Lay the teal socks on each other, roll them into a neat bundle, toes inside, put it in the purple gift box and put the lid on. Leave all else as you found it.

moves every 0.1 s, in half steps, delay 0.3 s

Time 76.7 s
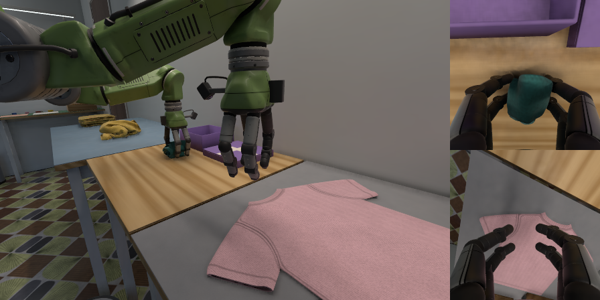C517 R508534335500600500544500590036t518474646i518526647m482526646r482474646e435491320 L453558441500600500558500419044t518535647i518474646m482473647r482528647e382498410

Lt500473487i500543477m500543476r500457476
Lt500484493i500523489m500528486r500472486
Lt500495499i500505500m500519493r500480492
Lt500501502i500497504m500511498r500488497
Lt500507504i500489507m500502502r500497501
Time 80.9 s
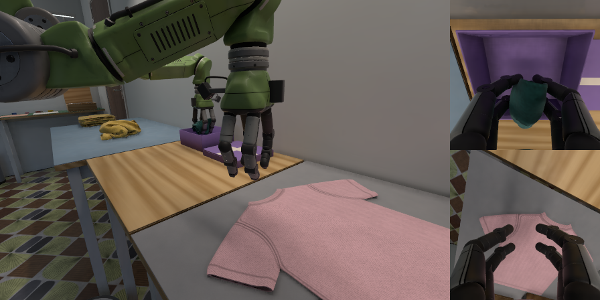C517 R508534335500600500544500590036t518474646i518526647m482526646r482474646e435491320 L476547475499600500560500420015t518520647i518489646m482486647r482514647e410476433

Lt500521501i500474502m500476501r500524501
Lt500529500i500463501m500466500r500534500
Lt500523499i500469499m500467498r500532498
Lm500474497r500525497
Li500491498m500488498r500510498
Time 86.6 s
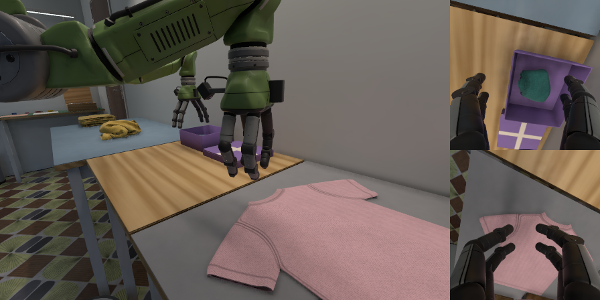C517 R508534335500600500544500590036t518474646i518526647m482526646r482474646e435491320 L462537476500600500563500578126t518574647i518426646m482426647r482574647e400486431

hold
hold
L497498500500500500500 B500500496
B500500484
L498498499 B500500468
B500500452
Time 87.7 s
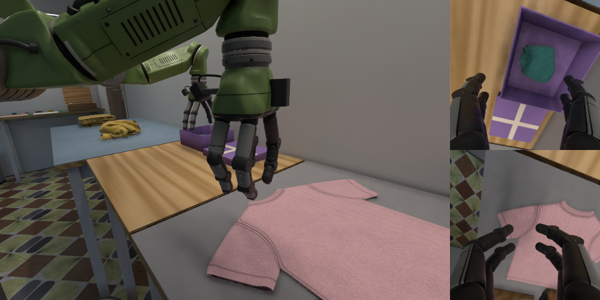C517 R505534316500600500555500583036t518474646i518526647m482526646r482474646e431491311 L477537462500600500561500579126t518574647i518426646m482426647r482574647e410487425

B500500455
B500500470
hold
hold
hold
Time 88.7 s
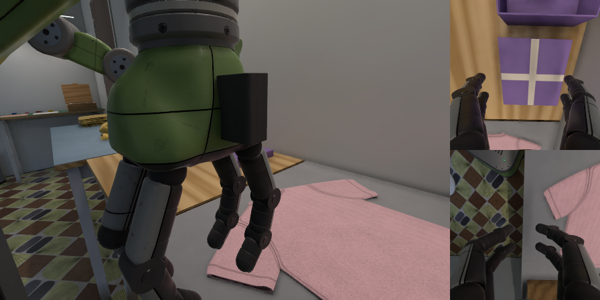C517 R494534283500600500574500567036t518474646i518526647m482526646r482474646e421491296 L502537431500600500578500562126t518574647i518426646m482426647r482574646e428487412

hold
hold
Li500498498r500502498
hold
L504514501
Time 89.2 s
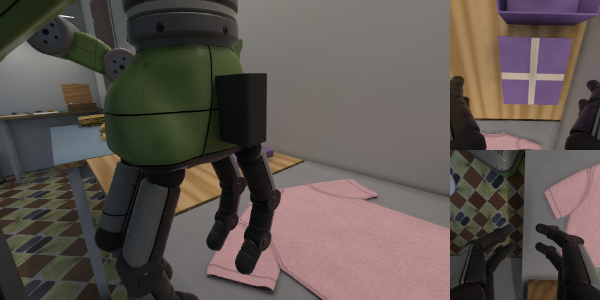C517 R494534283500600500574500567036t518474646i518526647m482526646r482474646e421491296 L502537431500600500578500562126t518600628i518400630m482399630r482600630e429487412

L512544505
L518566507
L521574510
L518556507
hold
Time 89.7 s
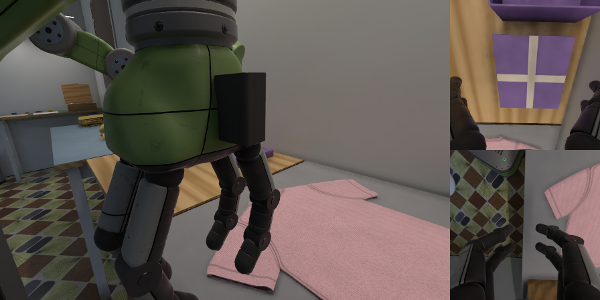C517 R494534283500600500574500567036t518474646i518526647m482526646r482474646e421491296 L504543431499600500578501562126t518602627i518399629m482397629r482601629e430487412

hold
L496498499
hold
L497508500
L499522502
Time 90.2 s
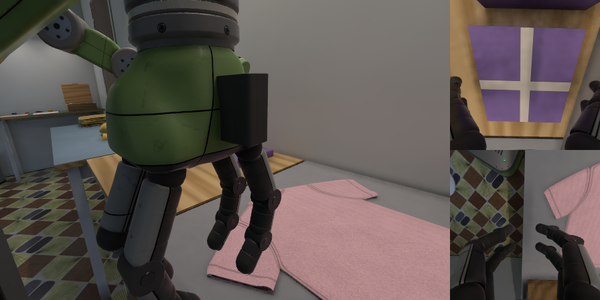C517 R494534283500600500574500567036t518474646i518526647m482526646r482474646e420491296 L507552432500600500578500562126t518602627i518399629m482397629r482601629e433487413

L499532502
L497532500
L494526500
L497510500
hold
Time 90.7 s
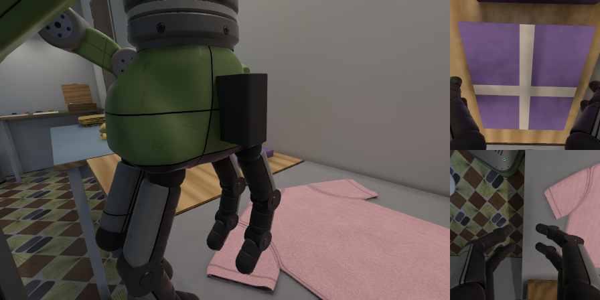C517 R494534283500600500574500567036t518474646i518526647m482526646r482474646e421491296 L507558433499600500578500562126t518602627i518399629m482397629r482601629e433487413

hold
Lt500494504i500506503m500506503r500494503
hold
Li500506503r500494503
Lt500495504i500501500m500504502r500501500
Li500499500m500505503
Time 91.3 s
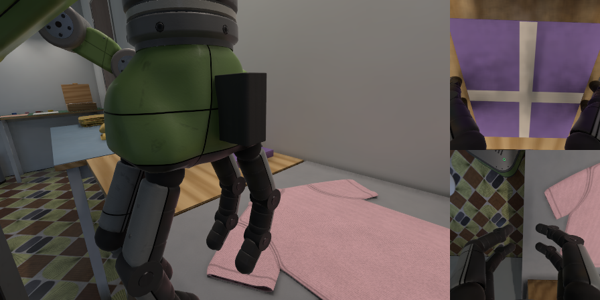C517 R494534283500600500574500567036t518474646i518526647m482526646r482474646e421491296 L507560433500600500578500562126t518601628i518400630m482399630r482599630e433487413

Lt500497503m500505503
Lt500501499i500501501m500501500
Lt500498501i500507504m500504503r500495503
Lt500496502i500510505m500507504r500492505
Li500508504m500506504
Li500506504r500494504
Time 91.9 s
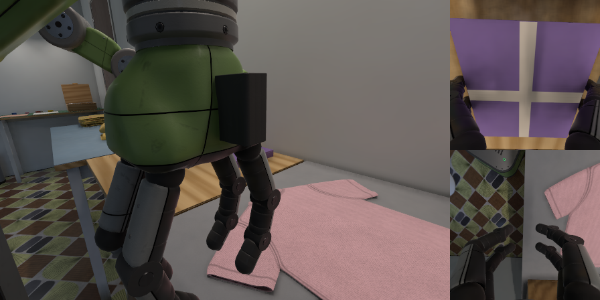C517 R494534283500600500574500567036t518474646i518526647m482526646r482474646e421491296 L507560433500600500578500562126t518594633i518407634m482406634r482596633e433487413

Li500504503
hold
Li500505503
Lr500495503
L497486500
L497460500
L497436500
L496426502t500497502
L491428511m500504502
L482438521
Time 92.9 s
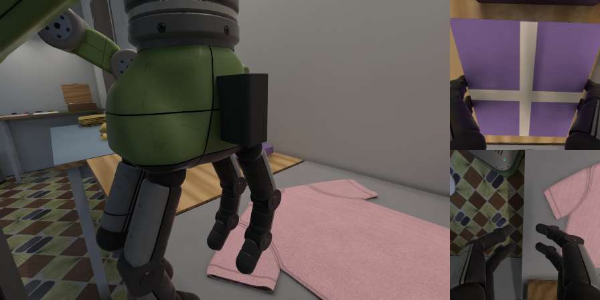C517 R494534283500600500574500567036t518474646i518526647m482526646r482474646e421491296 L507555433500600500578500562126t518592633i518408635m482408635r482594634e432487413

L468454541
L455470562
L447484575
L440490583
L439492584
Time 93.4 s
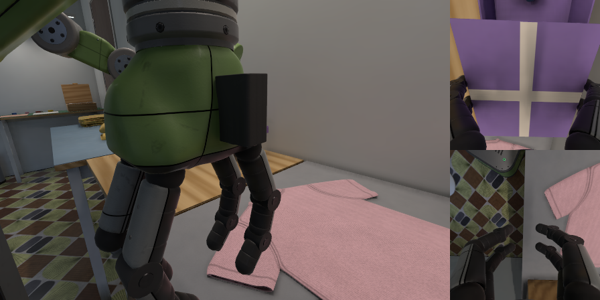C517 R494534283500600500574500567036t518474646i518526647m482526646r482474646e421491296 L502539439501600500578499562126t518592634i518408635m482408635r482594634e430486415

L437494583500500500500
L438496579500498497500
L441498573500498494500
L446500567499500492500
L447504563499500489500
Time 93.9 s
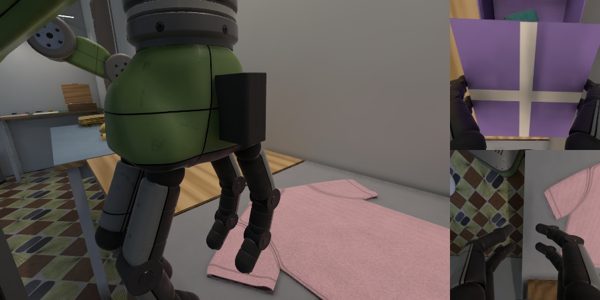C517 R494534283500600500574500567036t518474646i518526647m482526646r482474646e421491296 L487537461501600500578499562126t518592634i518408635m482408635r482594634e421488423

L457502548499500489500
L476500522
hold
hold
hold
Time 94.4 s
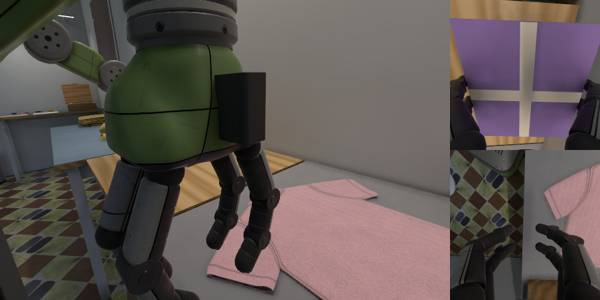C517 R494534283500600500574500567036t518474646i518526647m482526646r482474646e421491296 L474538477510599498578493563126t518592634i518408635m482408635r482594634e411492428

hold
L498504499
L498512499502500501500
L500516497
L500514497
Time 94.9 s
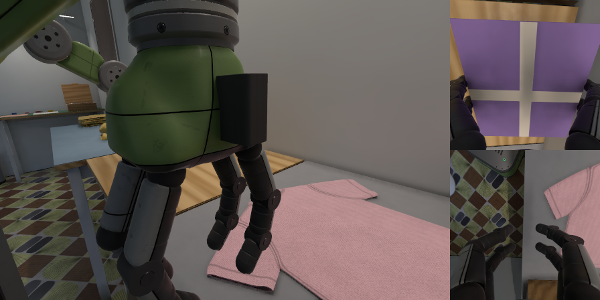C517 R494534283500600500574500567036t518474646i518526647m482526646r482474646e421491296 L474538476510600498578493562126t518592634i518408635m482408635r482594634e411492428

L503508497
L507500498t500496502i500504502m500503502
L508498499
L507498498
L505502497502500504500
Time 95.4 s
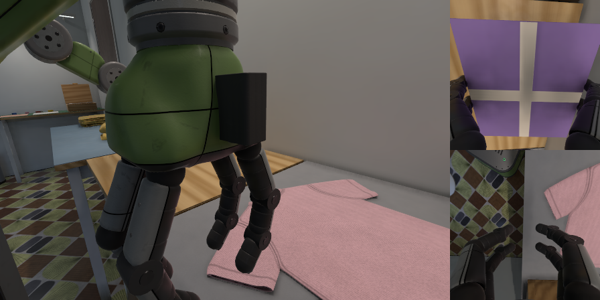C517 R494534283500600500574500567036t518474646i518526647m482526646r482474646e421491296 L475542476509600499578494562126t518592634i518408635m482408635r482594634e411493428

L504504498502500507500
L503506500501500508500
L501506498501500508500
L503508497502500507500
L501508498502500507500
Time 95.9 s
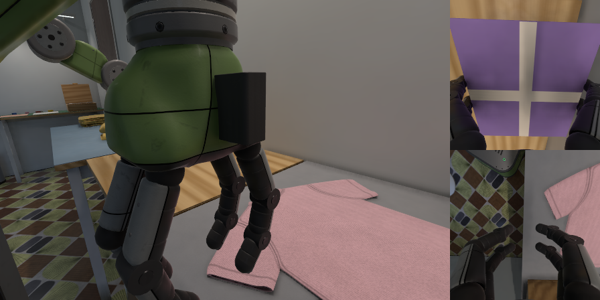C517 R494534283500600500574500567036t518474646i518526647m482526646r482474646e421491296 L477543476505600500578496562126t518591634i518408634m482408634r482594634e413492429

L498510499
L498514499
L498516499
L498516499
L498510499
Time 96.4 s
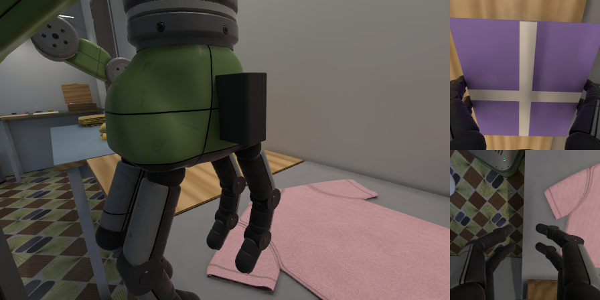C517 R494534283500600500574500567036t518474646i518526647m482526646r482474646e421491296 L478546476499600500578500562126t518591634i518408634m482408634r482594634e416490429

hold
hold
hold
Li500505503m500505503r500497502
hold
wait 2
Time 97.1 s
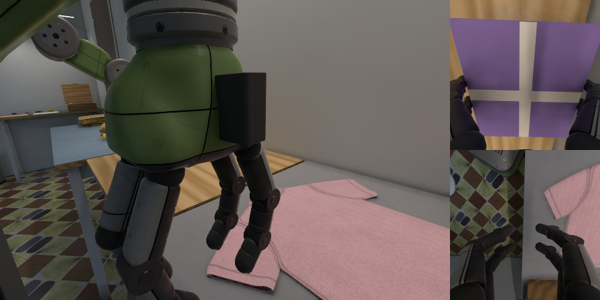C517 R494534283500600500574500567036t518474646i518526647m482526646r482474646e421491296 L478549476500600500578500562126t518591634i518408634m482408634r482594634e416491429

L498502499
L498504499
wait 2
Lt500498502i500504503m500503502r500498502
L497500497t500499501i500501501m500501501r500499501
L497498497t500500499i500499500m500499500r500501500
L498494499t500501499i500498499m500498499r500501499
L497470497t500502498i500498499m500498499r500502499
L494442495t500503498i500497498m500497498r500503498
L480434486t500504497i500493496m500494496r500504497
L465444476t500504498
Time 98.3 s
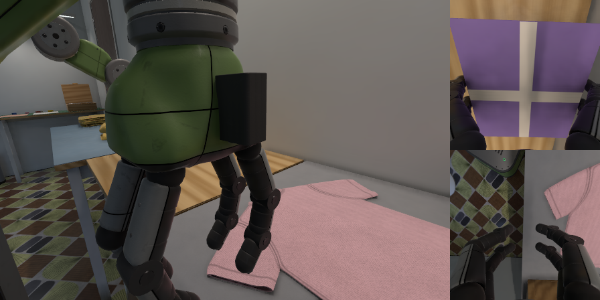C517 R494534283500600500574500567036t518474646i518526647m482526646r482474646e421491296 L478549476500600500578500562126t518592633i518406634m482406634r482596633e416491429

L446456462t500503498
L431464449t500502498
L420470440
L417472437t500501499
L414474438
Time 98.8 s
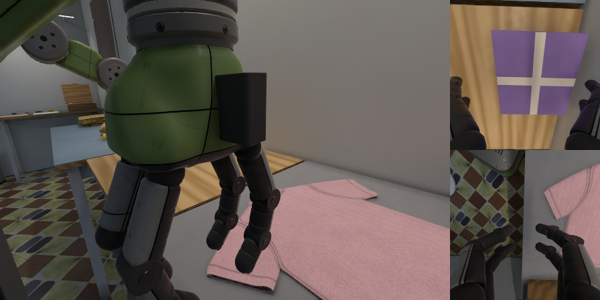C517 R494534283500600500574500567036t518474646i518526647m482526646r482474646e421491296 L471535471501600501578499562126t518598629i518399630m482401631r482599631e411491425

L420476443
L449484464
L482494487
hold
hold
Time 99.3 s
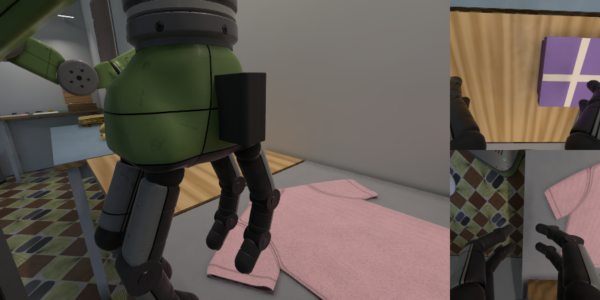C517 R494534283500600500574500567036t518474646i518526647m482526646r482474646e421491296 L450527455501600501578498562126t518599628i518399630m482401631r482599631e392492411

Le494464498
L496498499
hold
hold
hold
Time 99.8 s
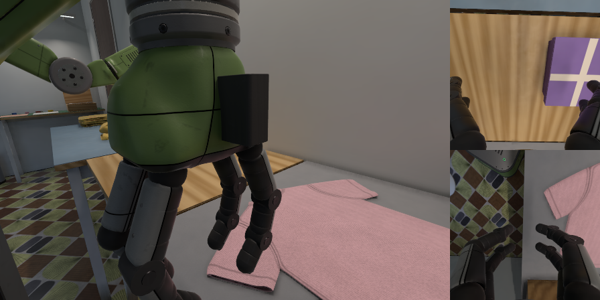C517 R494534283500600500574500567036t518474646i518526647m482526646r482474646e421491296 L448527453500600500578500562126t518599628i518399630m482401631r482599631e390491410

hold
hold
hold
hold
hold
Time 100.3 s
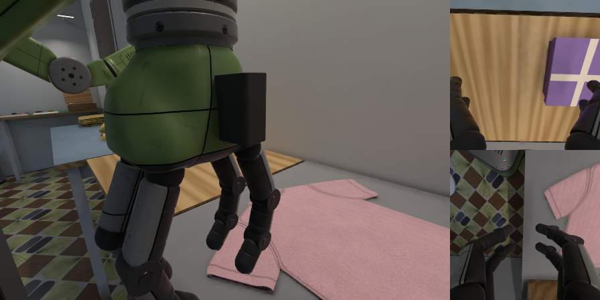C517 R494534283500600500574500567036t518474646i518526647m482526646r482474646e421491296 L448527453500600500578500562126t518599628i518399630m482401631r482599631e390491409

hold
hold
hold
hold
hold
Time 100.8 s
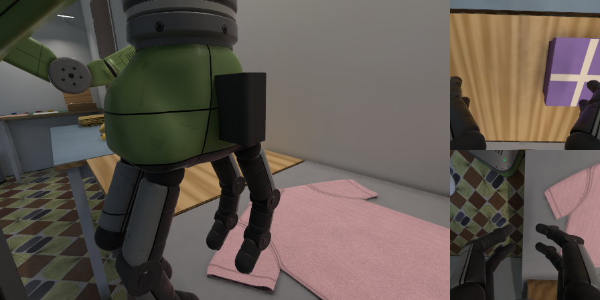C517 R494534283500600500574500567036t518474646i518526647m482526646r482474646e421491296 L448527453500600500578500562126t518599628i518399630m482401631r482599631e390491409

hold
hold
hold
hold
hold
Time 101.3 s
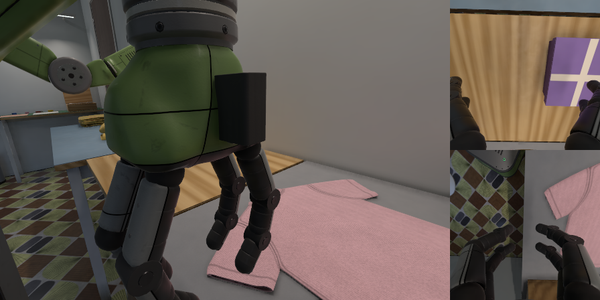C517 R494534283500600500574500567036t518474646i518526647m482526646r482474646e421491296 L448527453500600500578500562126t518599628i518399630m482401631r482599631e390491409

done
